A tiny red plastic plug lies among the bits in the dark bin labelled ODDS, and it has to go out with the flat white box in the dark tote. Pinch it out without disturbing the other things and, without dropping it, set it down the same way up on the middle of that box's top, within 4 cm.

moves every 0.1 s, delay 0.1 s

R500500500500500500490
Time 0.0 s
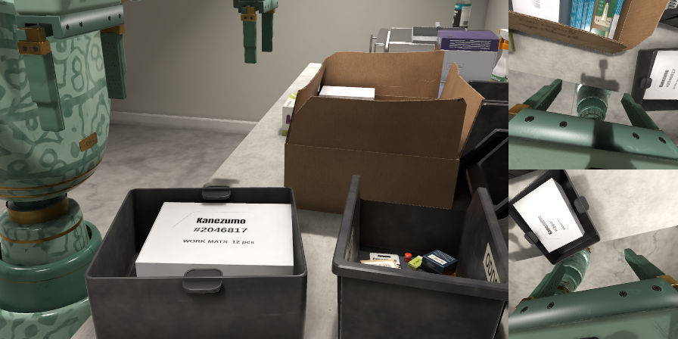C524 R455537374500600500472500404110e386493353 L501542483500600500472500404110e489494554

R505502503500501500500
R514505506500502499485
R525508511500504498500 L499499501
R535511514500506498489
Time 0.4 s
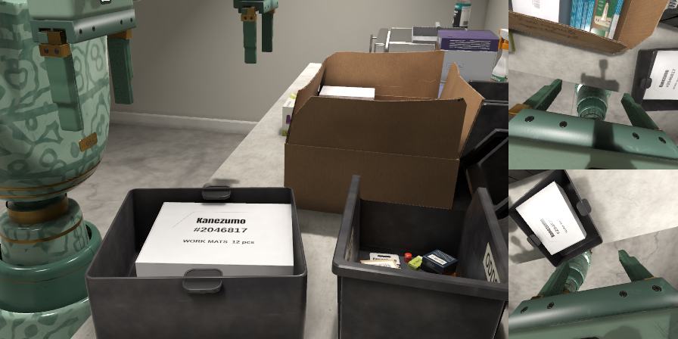C524 R461540376501600500469500405090e392492354 L501542483500600500472500404110e489494554

R541514517500507497500
R544516518500507497490 L500500500
R545516518500507496500
R545516518500508496490
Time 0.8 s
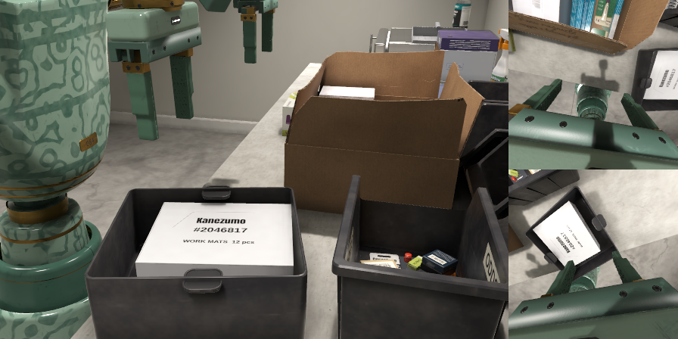C524 R479546383504600499459501409069e408490359 L501542483500600500472500404110e489494554

R546516519500508496500
R546515519500507497489
R546516519500507497500
R545516518500508497490
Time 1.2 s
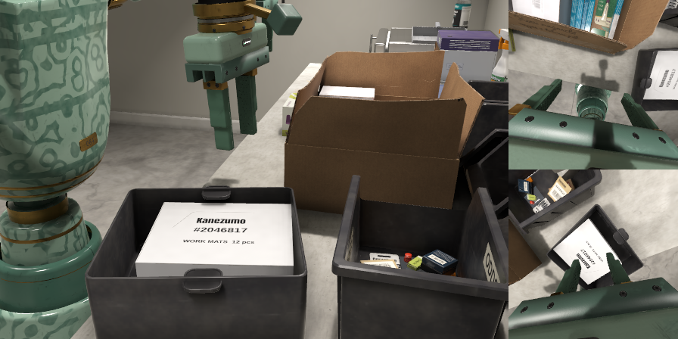C524 R498553390507600499450502414048e426492368 L501542483500600500472500404110e489494554

R545516518500508497500
R545515519501508497490
R545515518501507498500
R543515517500507498489
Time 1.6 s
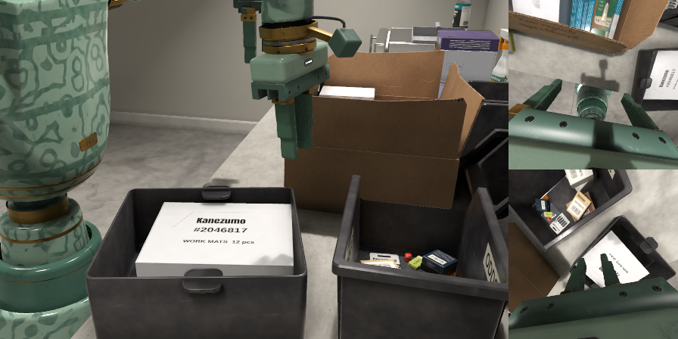C524 R518560397509600498440504420028e442498382 L501542483500600500472500404110e489494554

R537513515500506498500
R528509512500505498500
R517505507
hold
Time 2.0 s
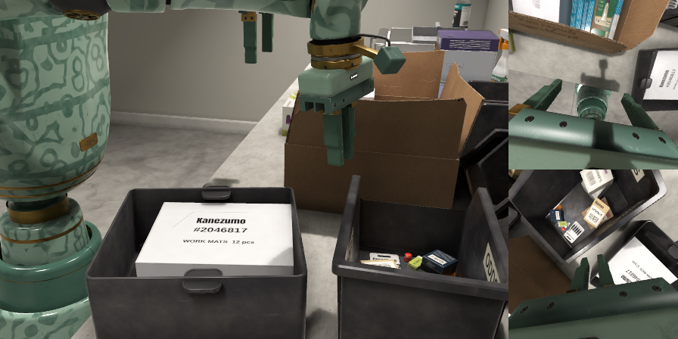C524 R530565403510599498435505424017e452505397 L501542483500600500472500404110e489494554

hold
R500499499
hold
hold
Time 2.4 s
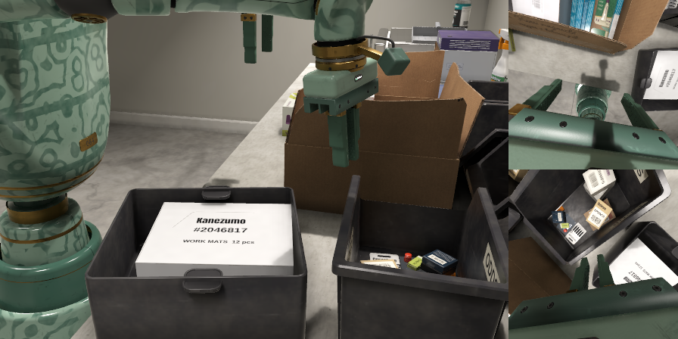C524 R530565402511599498435506424017e452505398 L501542483500600500472500404110e489494554

hold
R499498500 L499501500
Re500498499 L500504500e500499500
Re500499497 L500506500e500500500
Re501501496 L500507500e501502500
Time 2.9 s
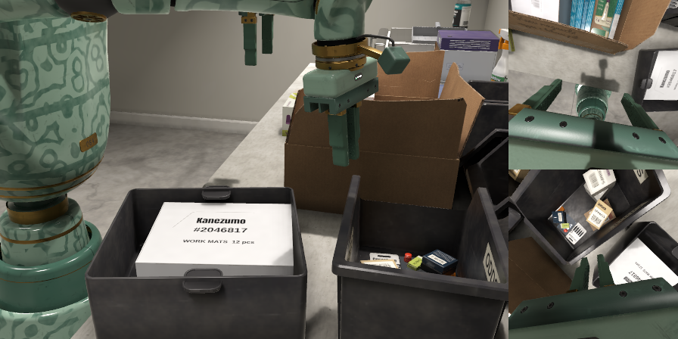C524 R530564402511599498435506424017e452504397 L501544483500600500472500404110e489494554

R500499500500501500500e501502495 L499509500e502505501
Re500503494 L499510500e502507501
R499498500e500504493 L500512501e503509501
Re500504493 L500514500e503510501
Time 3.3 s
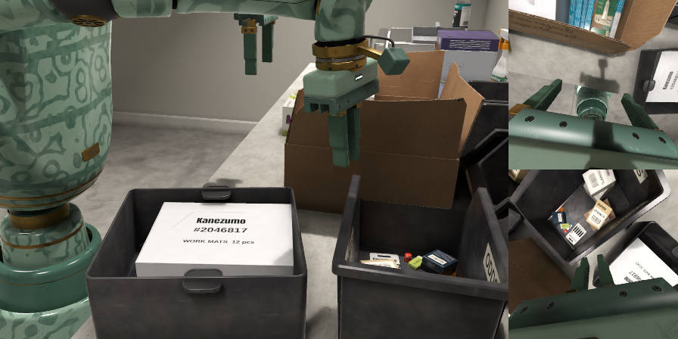C524 R530564402511599498435506425017e452506395 L502549483501600500472500404110e490497555

Re501505494 L499516500e504512500
Re501506493 L499516500e504513500
R499498500e501506493 L500518500e505515500
Re501508492 L500519500e506516500
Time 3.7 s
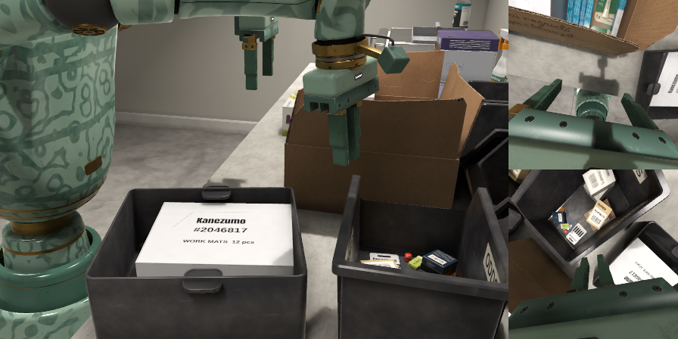C524 R530564402511599498435506425017e453508392 L502557483500600500472500404110e492503555

Re501508493 L500519500e506516501
Re502509493 L499521500500500501500e507518501
Re502509493 L499521500e507518500
R499499500e502510494 L499522500e508519501
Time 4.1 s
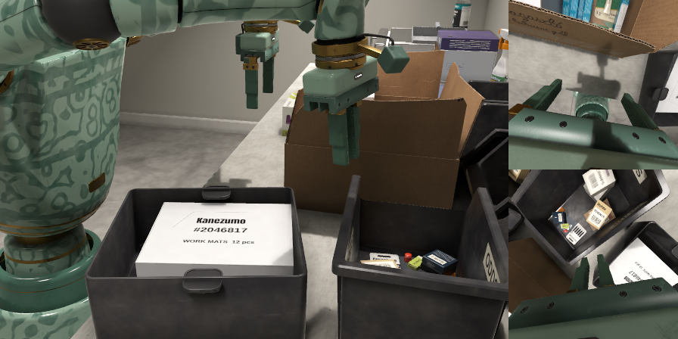C524 R530564402511599498434506425017e453512388 L502566482499600500472499404110e494510555

Re502509494 L500522500e507519501
Re502510495 L500523500e508519500
Re502510495 L499523500e508519500
Re502510496 L499522500e508519501
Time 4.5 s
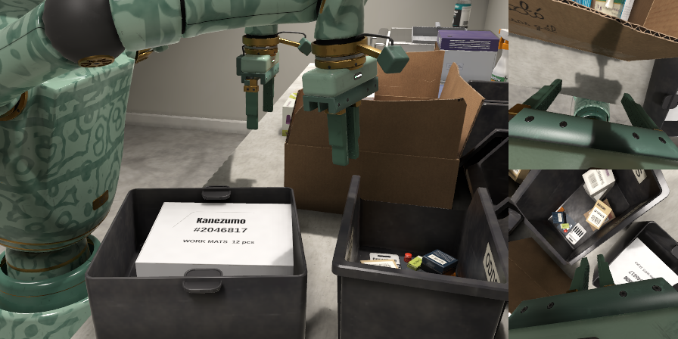C524 R530564402512599498435506425017e454516386 L502576482500600500472500404110e498519555

Re503511496 L499522501e508519501
R499499500e502510497 L499521500e507518500
Re502510497 L499521500e507518500
Re504511498 L499521500e508518500
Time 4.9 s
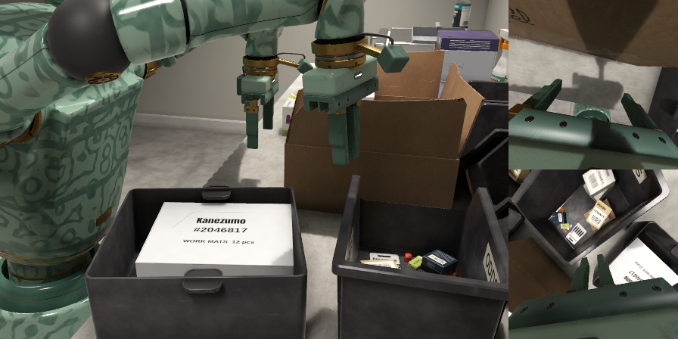C524 R530564402512599498434506425017e455521384 L502586482500600500472499404110e501526555

R500500500e503511498 L500520500e507518500
Re503511498 L499517500e507517500
Re503511499 L499516500e506516500
Re503509500 L499515500e505513500
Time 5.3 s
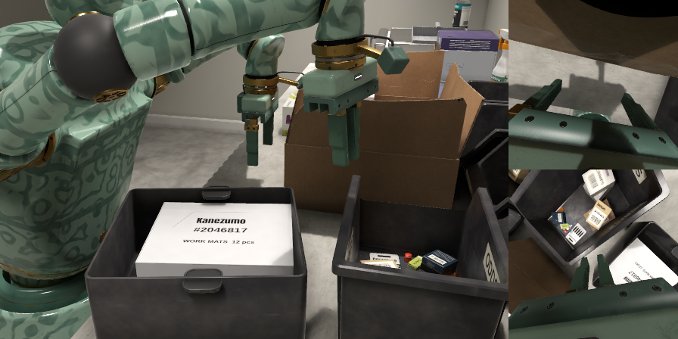C524 R530564402512599498435506425017e456525383 L502594482500600500472500404110e504534555

R499501500e503508500 L499515501e505512500
Re503507500 L499512501e504510500
R499500500499500500500 L499511500e504509500
Re503506500 L499510500e503507499
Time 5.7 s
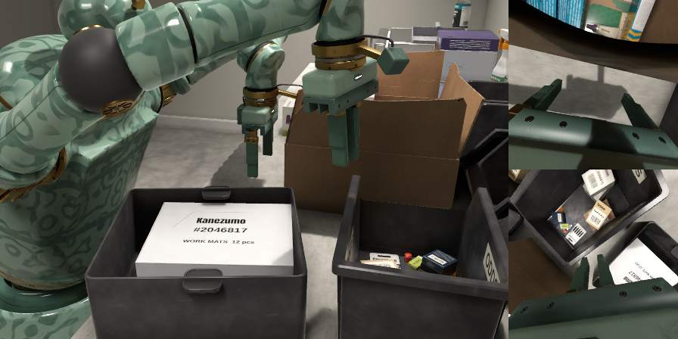C524 R530564402512599498435506425017e457528383 L501599483500600500472500404110e506538555

Re503506500 L499508500500500499500e502506500
L499506500e502505499
L499504500e501502501
Le500500499
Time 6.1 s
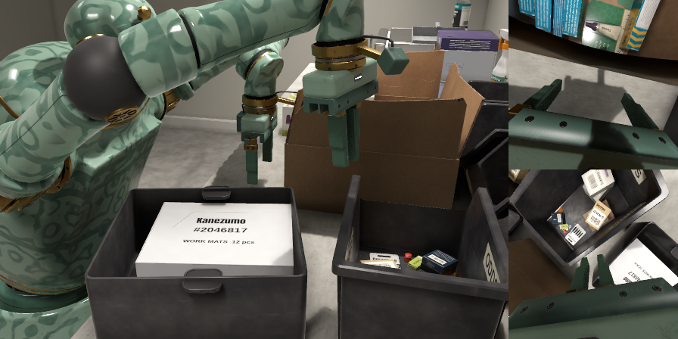C524 R530565402511599497435505425017e458530383 L501602482500600500472500404110e506540555

hold
hold
hold
hold
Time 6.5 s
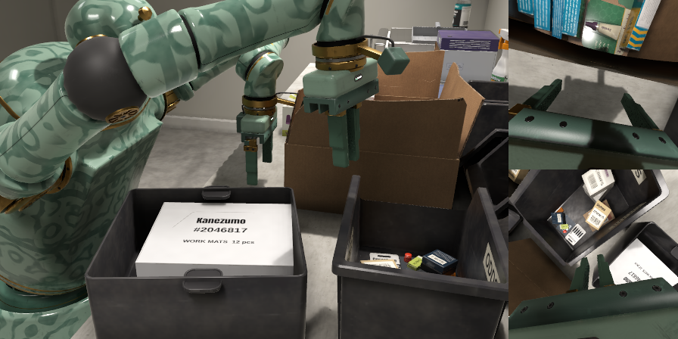C524 R530564402511599497435505425017e458530383 L501602483500600500472500404110e506540555

hold
R509504503500501500500
R518508507501503500500e519514512
R528514511501504499500e527522518
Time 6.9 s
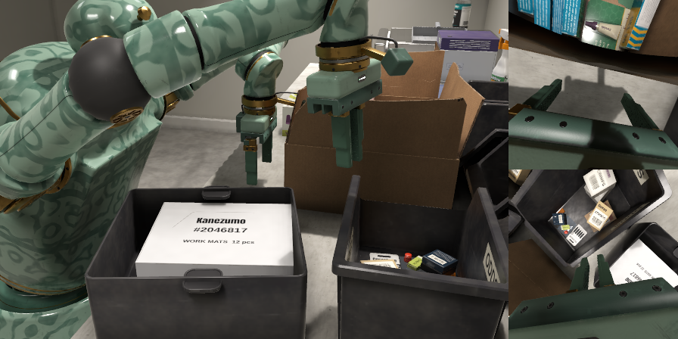C524 R534566404511599498433506426017e461532386 L501602483501600500472500404110e506540555

R533519512500505499500e530527525
R534525513500505499500e529527530 Le500500499
R531531514500505499500
R527537513500504499500
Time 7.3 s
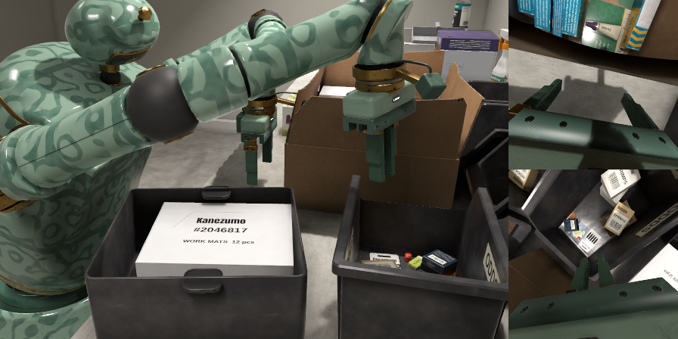C524 R548576409511599497428506431017e474543398 L501602483501600500472500404110e506540555

R523539513
R518538511500501499500
R514535509
R510527506
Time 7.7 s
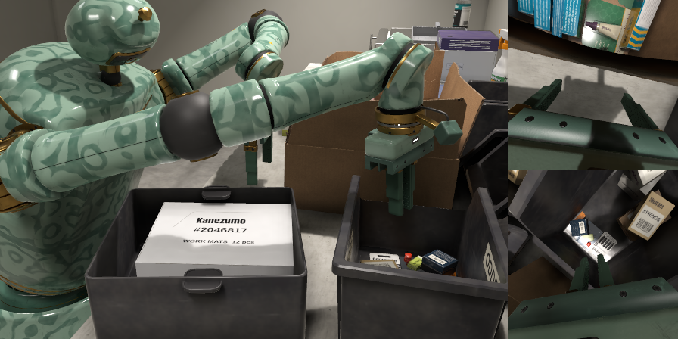C524 R556593413511599497426507433017e479553406 L501602483500600500472500404110e506540555

R506517504
R503509502
R501504501
hold
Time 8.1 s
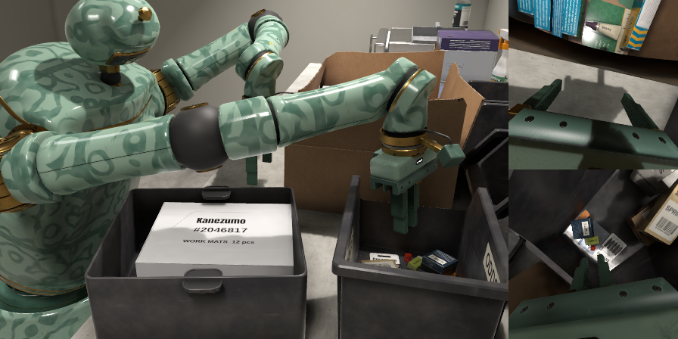C524 R558598414512599497426507433017e481556408 L501602483500600500472500404110e506540555

hold
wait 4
R498498500
hold
R499499500
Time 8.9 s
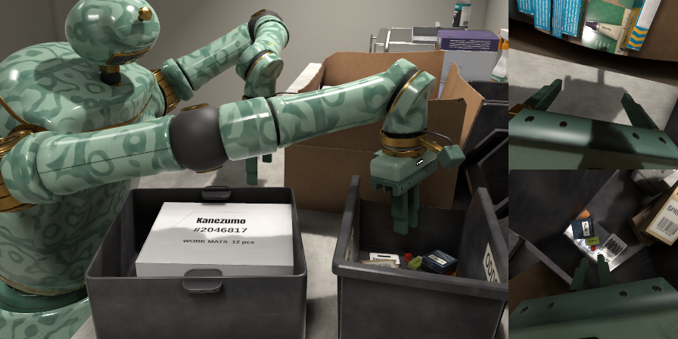C524 R558598414512599497427507432017e480556407 L501602483500600500472500404110e506540555

hold
R500501500
R500507500
R501515500500501500500
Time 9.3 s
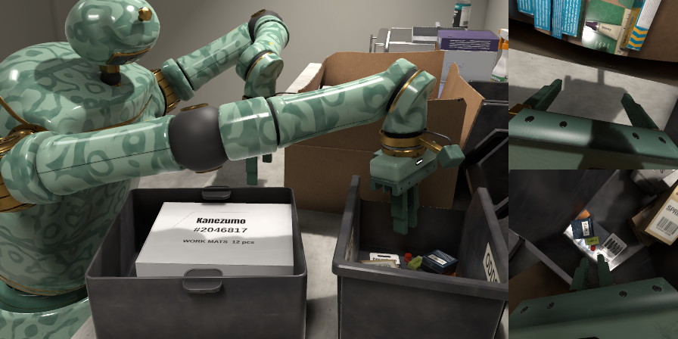C524 R558599414512599497427507433017e480557407 L501602483500600500472500404110e506540555

R502519499
R503518499
R502514499
R501511500
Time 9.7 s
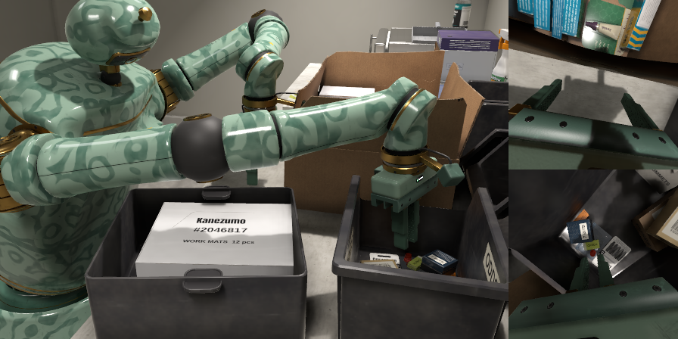C524 R559607414512599497426507433017e481561406 L501602483500600500472500404110e506540555

R500509499
R500508500
R500504500
hold
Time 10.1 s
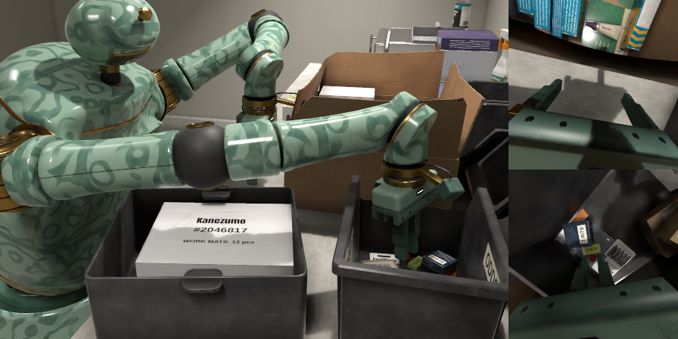C524 R559611414512599497426507433017e481563406 L501602483500600500472500404110e506540555

hold
R499499500500500500497
hold
R499499500500500500497
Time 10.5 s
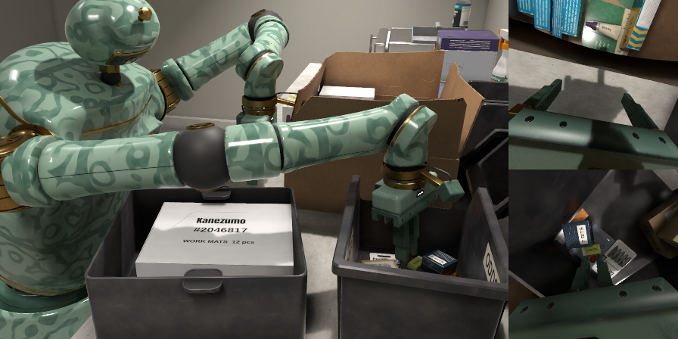C524 R559611414512599497426507433014e481563406 L501602483500600500472500404110e506540555

hold
R500499500500500499497
hold
R499498500
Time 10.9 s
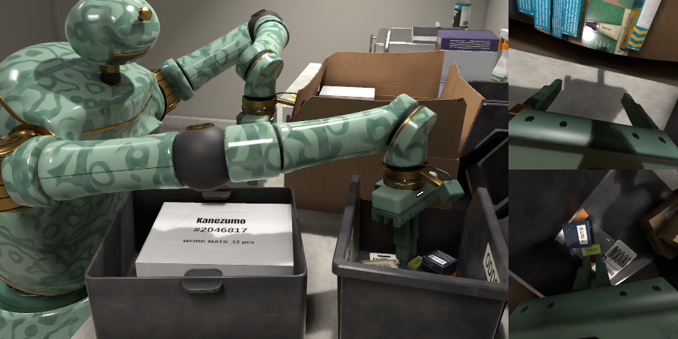C524 R559611414512599497426507433010e481563405 L501602483500600500472500404110e506540555

R498493501
R498488501
R498484501
R497481501
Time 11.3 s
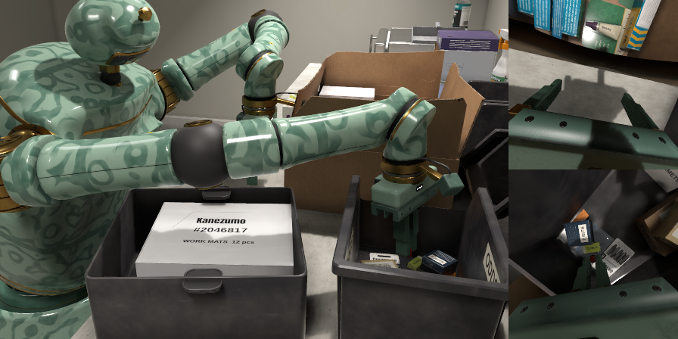C524 R559607414512599497426507433010e481561405 L501602483500600500472500404110e506540555

R496478501
R496477501
R498485500
hold
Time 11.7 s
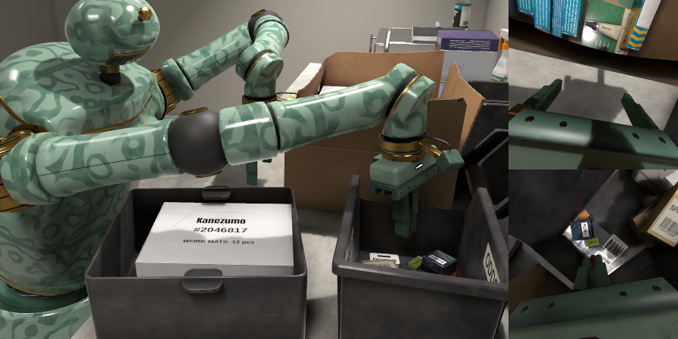C524 R558599414513599497426507433010e480557406 L501602483500600500472500404110e506540555

R499500500
hold
R499499500
R499497500
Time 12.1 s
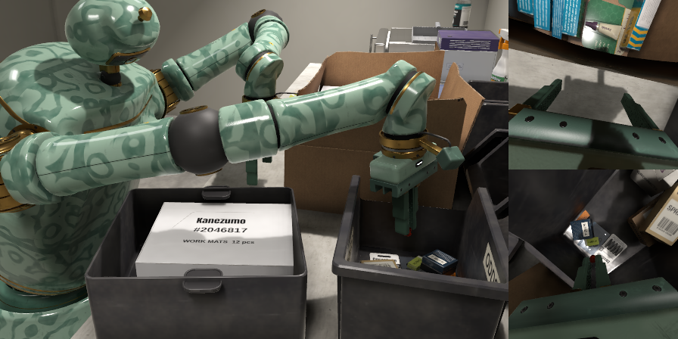C524 R558599414512599497426507433010e480557406 L501602483500600500472500404110e506540555

R495487500
R491474499
R487463499e493477496
R484456500e492475498
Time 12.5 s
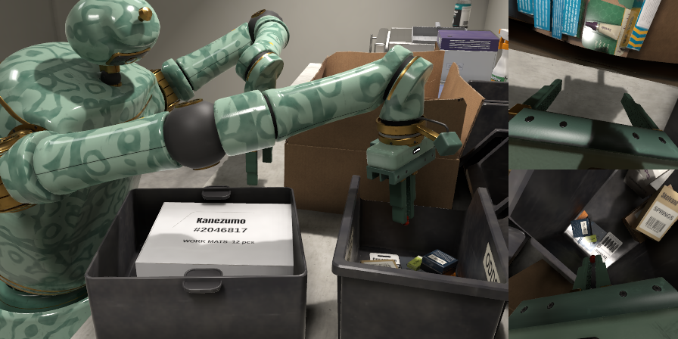C524 R555589414512599497426507433010e478551404 L501602482500600500472500404110e506540555

R483453499e492477498
R481455498e493480497
R475461496499500501500e487479482
R464464493
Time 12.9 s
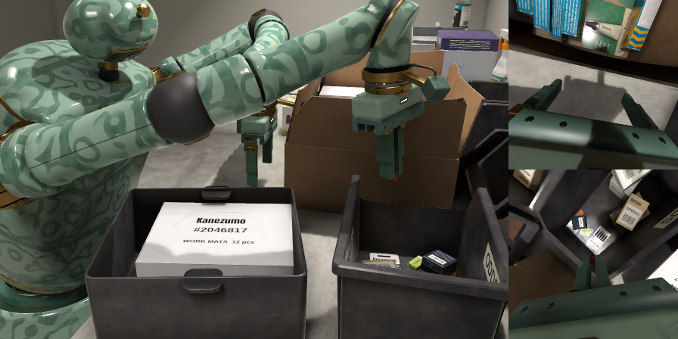C524 R547570413513599497426507433010e473541401 L501602483500600500472500404110e506539555

R455479490
R449489488
R444502490
R445511491500500502500
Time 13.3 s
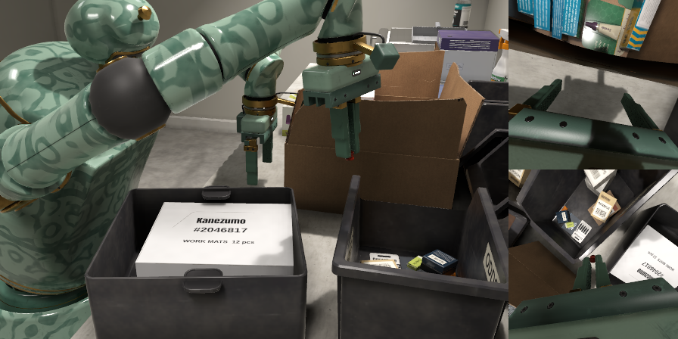C524 R526565409513599496426507433010e459536379 L501602483501600500472500404110e506540555

R447516492
R447516493
R446516493
R446517493
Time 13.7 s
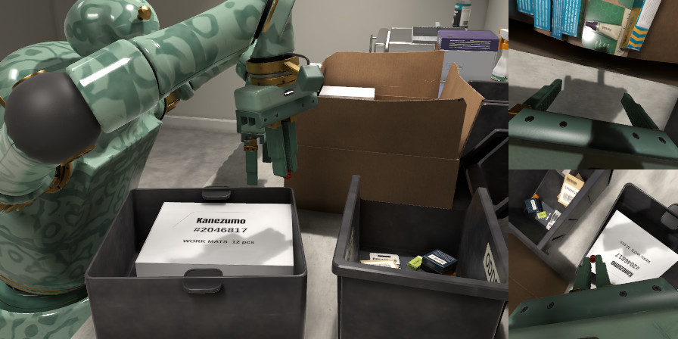C524 R504572406513599496426507433010e444537364 L501602483500600500472500404110e506540555

R449518493500500502500
R455518494
R472518496
R488518499
